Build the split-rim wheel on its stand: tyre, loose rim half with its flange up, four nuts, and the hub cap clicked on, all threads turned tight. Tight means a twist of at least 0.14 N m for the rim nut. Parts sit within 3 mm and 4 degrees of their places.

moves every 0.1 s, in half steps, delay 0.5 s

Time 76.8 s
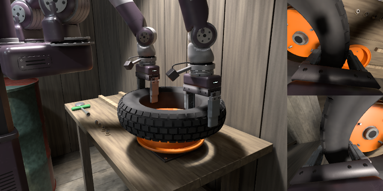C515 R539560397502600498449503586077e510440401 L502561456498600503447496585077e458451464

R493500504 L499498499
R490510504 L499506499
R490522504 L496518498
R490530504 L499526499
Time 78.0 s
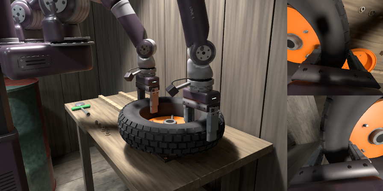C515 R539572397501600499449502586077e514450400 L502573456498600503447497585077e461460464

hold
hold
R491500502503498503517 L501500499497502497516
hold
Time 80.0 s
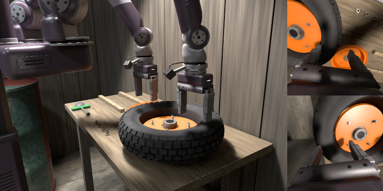C515 R537561411501600499438501578073e510440409 L500561463500600501438499579073e458449468

R484498628501470499483 L483498559501470501482
R484498628501468501500 L483498559501470501500
R483500627501468501482 L483498559500470500482
R484500625503470500500 L483498559501470499500
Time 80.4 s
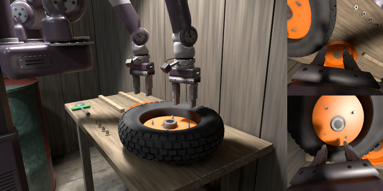C515 R533561438500600499422501563039e508440427 L497560475500600500422500563039e457446476

R484500622503470500500 L484498557501470499500
R485510611503474500500 L486508550500474500500
R487526593503478500500 L487524542500478500500
R491550562503484500500 L490548528501484501500
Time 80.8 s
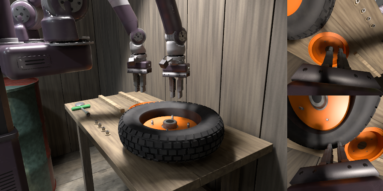C515 R530561468500600499409501541000e501444447 L494560489499600500409500541000e456445486

R494568532501492499500 L495566515503492500500
R498572513501496499500 L497572506
R499566501 L497564500
R499546499 L496544498
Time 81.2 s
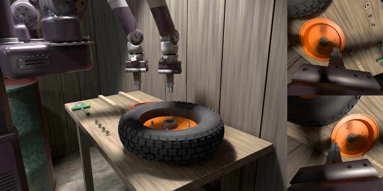C515 R526563492500600500403500522000e497452460 L491563500500600500402500522000e455446493

R497524500 L496522498
R497510500 L499508499
L499502499
R499500499
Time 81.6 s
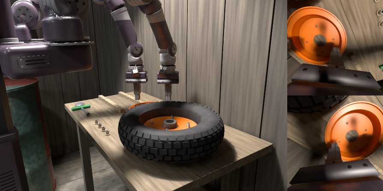C515 R526576496500600500402500518000e498462464 L490576503499600501402499518000e458455495

hold
hold
hold
hold
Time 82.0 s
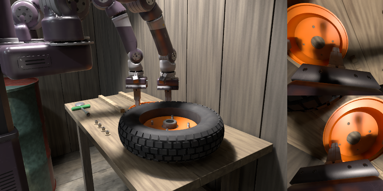C515 R526581496501600500402501518000e499469465 L490581502500600501402499519000e459461495

hold
R496498501 L497500503
hold
L496498501
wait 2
R497502503 L497508503
R497510506 L498518507
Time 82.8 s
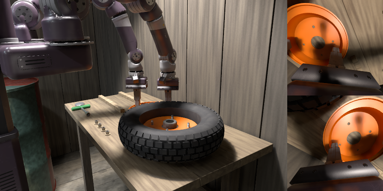C515 R526581496501600500402501518000e499469465 L490581503500600501402499519000e459461495

R497522506 L497530508
R498532504 L497536506
R497532503 L497534503
R497522500500500500535 L500524500499500499535
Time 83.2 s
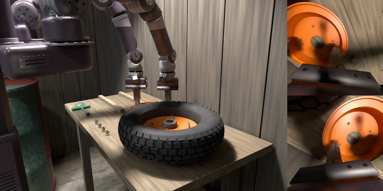C515 R526581496501600500402501518000e498469465 L490581503500600501402499519000e459462495

R499512499 L499512499
R499502499 L497502500
hold
R504498499501500499500
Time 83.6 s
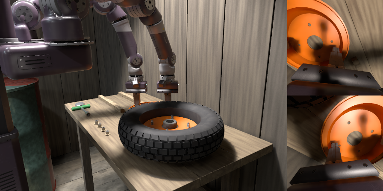C515 R526587498500600500402500518000e499475466 L489588504499600501402499519000e460469496

hold
hold
R507488499 L483492499
R507476499 L484480501
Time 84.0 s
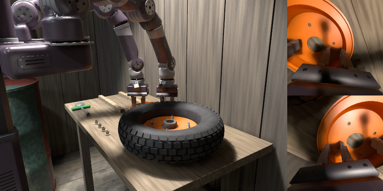C515 R525590498500600500402500519033e498477466 L491590504501600500402501519033e461470497

R508454500 L486460499
R507436499 L483442499
R506420500 L483424499
R507408499 L485414498
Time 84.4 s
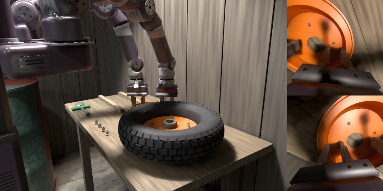C515 R525590498499600500402499519033e498477466 L491590504502600500402502519033e461470497

R510402491 L486408491
R512406478 L490410480
R515420451500502497500 L495426456500500506500
R519440426500504497500 L498448435500504506500
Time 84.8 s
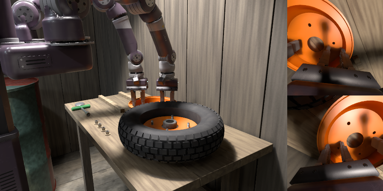C515 R524578498499600500402499519033e498466465 L491579504502600500402502519033e459459496

R522462402500508497500 L501468415501510504500
R522478388499512499500 L505484404501512504500
R521488381497514497500 L506496403501514504500
R522492378497516497500 L506498403501516504500
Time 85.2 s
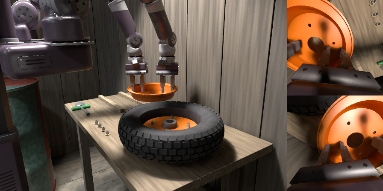C515 R525562495499600501402499519033e496453462 L492562501502600500402502519033e455447494

R522494378497516497500 L506500403501516504500
R520494379497516497500 L507500404501516504500
R519494378497516497500 L507500404501516504500
R520492376497516497500 L509498403500516503500
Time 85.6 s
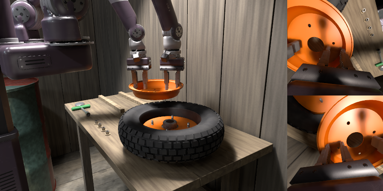C515 R528556474499600501404499526033e499442450 L496557483502600500404502526033e454442483

R519494378497516497500 L509500403500516503500
R518496386497516497500 L507504410501516504500
R516506407496512496500 L503512429503512503500
R513516431496508496500 L501522450501508501500
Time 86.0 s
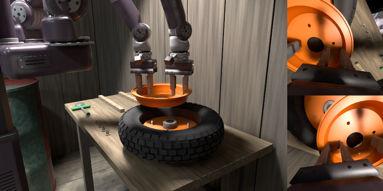C515 R532556445499600501408498540033e504437432 L501557459501600500408501540033e456446467

R508526461 L495532477
R506532483497502497500 L490538495501502501500
R506526495 L488530505
R507514496 L488520505
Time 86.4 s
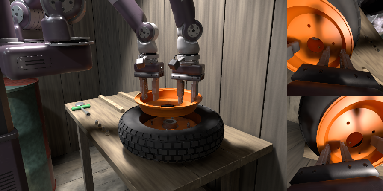C515 R535557424499600502413498549033e507436420 L505557441500600500413500549033e457451458

R506504495 L488508505
L488504505
hold
hold
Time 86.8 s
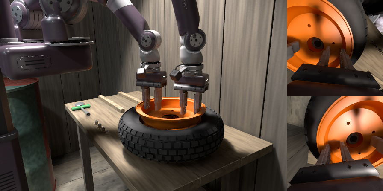C515 R536564418498600501414498552033e511441415 L506565435501600500414501552033e458459453

hold
R506496497499502496500 L488500508
R503498497 L487502509503502503500
R501504499499502496500 L487508509
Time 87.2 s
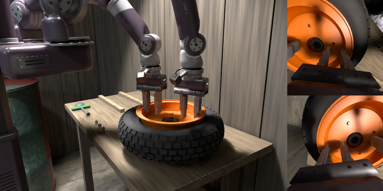C515 R536566418499600501414499552033e512444415 L507567435501600500415501552033e458461453

R503510497 L487514509
R504514496 L488518508
R506514497 L490520507
R506508497 L490516507
R506504497 L488508508
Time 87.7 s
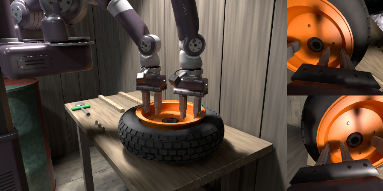C515 R535567418499600501415499553033e512445415 L506568436501600500415501553033e458462453

L487504506
hold
R506500497499500499500 L488504505501500504500
hold
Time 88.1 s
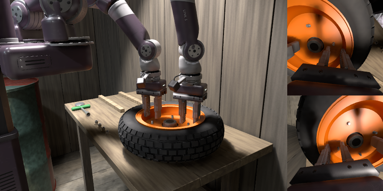C515 R535571418499600501415499553033e513448415 L506571436501600500415501553033e459465453

hold
R506498497500500497480 L488504508501500501480
L488502508
R503496497 L490500507
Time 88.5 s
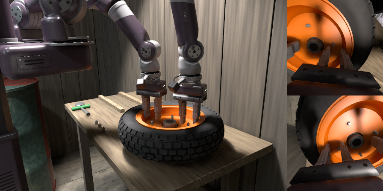C515 R535571418500600500415500553033e514448415 L506572436501600500415501553033e459466453

R497494500 L497492500
R497488500 L494488500
R497478500 L496478501
R497460500 L497458503
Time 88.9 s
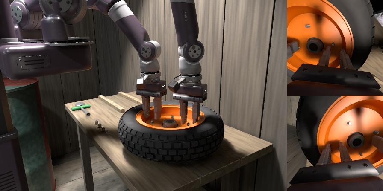C515 R536571418500600500416500554013e514448415 L505572437500600500416500554013e459466453

R497446503500498500506 L499442511500498500500
R496446517500496500500 L501436537
R495458537500494500514 L501442569500496500500
R493478566499490501500 L503458608501494501500
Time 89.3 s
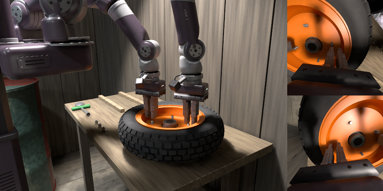C515 R536570417501600500415501553013e513448415 L505571437500600500416500554013e459465453

R493490593500484500503 L508470636501492501500
R490498611501480501500 L507480650500492500500
R487500617501480501500 L500482651500492500500
R474498618500480500500 L488484651503490500500
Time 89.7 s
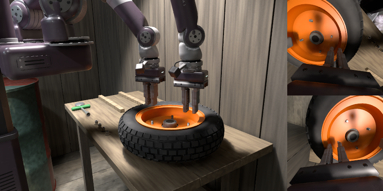C515 R536559421501600500414501551027e508438417 L506558444500600500415500552013e457452459

R465498613501480499500 L474490647503490500500
R456498613503480500500 L462494648503492500500
R452498611503480500500 L455496646503492500500
R444498608503480500500 L446500643501490501500
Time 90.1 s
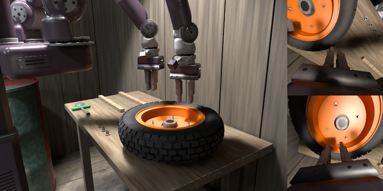C515 R534558443500600499408500539030e506439432 L507553475500600499412500547013e458446477

R438498605503482500500 L438500640501490501500
R430500599501482501500 L424500634503490500500
R422500592501482501500 L413498627503490500500
R416498589503480500500 L403498623501490501500
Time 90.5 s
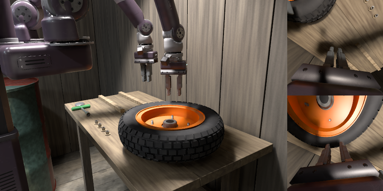C515 R527558464501600499404501527030e501440443 L501551502500600500409500542013e455443490

R414498586503480500500 L398498617501492501500
R410500579501482501500e469508525 L391498607503492500500e446488571
R404500573501482501500 L382500599503490500500
R398500563500482500500 L375500589501490501500
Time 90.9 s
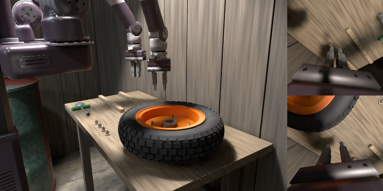C515 R513558485501600499401501514030e491441456 L487552531500600500406500535013e448441508

R394500559501482501500 L367500580501490501500
R393498554501484501500 L364498570501490501500
R390500548501484501500 L360498557503490503500
R387498543501482501500 L355498545503490503500
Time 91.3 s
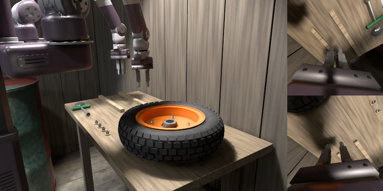C515 R492558505501600500400501498030e476444468 L461551557501600500404501528013e433437527

R384500533501482501500 L353498534501490501500
R383500523501484501500 L369498525501490501500
R383500517501484501500 L392498517500492503500
R386498514501484501500 L429498511
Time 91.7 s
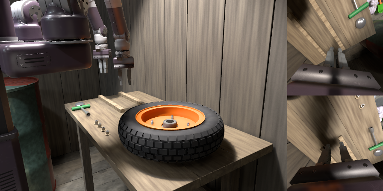C515 R472557516501600500401501487030e465445474 L436551571501600500402501522013e420436535

R396498513501486501500 L464498505
R422500509500488503500 L487498501
R449500506500492503500 L496498498501498501500
R474500502
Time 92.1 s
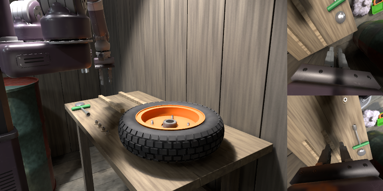C515 R447558522501600500403501475030e450447477 L407551578501600500401501515013e402435541

hold
R499498496501500501500
hold
L500498497
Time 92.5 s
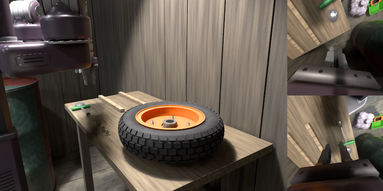C515 R428558525501600500406501465030e437450478 L400551579500600500401500514013e396435542

hold
hold
L502498496
R502500496
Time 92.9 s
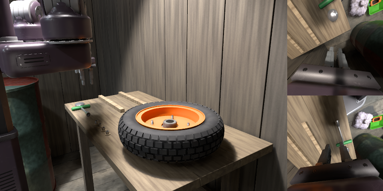C515 R426557525500600500407500464030e435450478 L400551579500600500401500513013e396435542

L502498496
hold
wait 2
B498498496
B491491483
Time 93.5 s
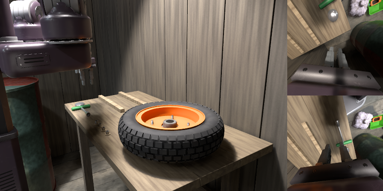C515 R426558525500600500407500464030e436450478 L401551579500600500401500513013e396435542

B481482465
B471474450
B465470440
B463468436
B465469438
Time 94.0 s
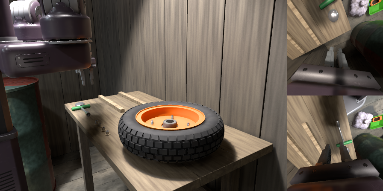C515 R427558524500600500406500465030e436450477 L402552578500600500401500514013e397435542

B471474448
B479481461
B489490479
R501500504
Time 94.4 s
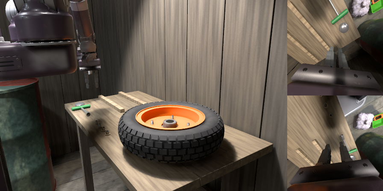C515 R439557499500600501402500483030e439450451 L424551556500600500405500531013e413434522

hold
hold
hold
hold
